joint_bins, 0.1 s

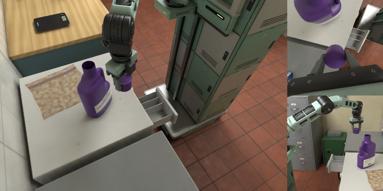R joints -27 59 34 53 -30 75 -65, 732 313 1123, 0 0 -100, -88 -48 0, 57. Torso joints 811. Camera 886 746 1642, -29 -53 -80, -89 46 3

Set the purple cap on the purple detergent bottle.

135 124 135 128 125 133 90 108 128
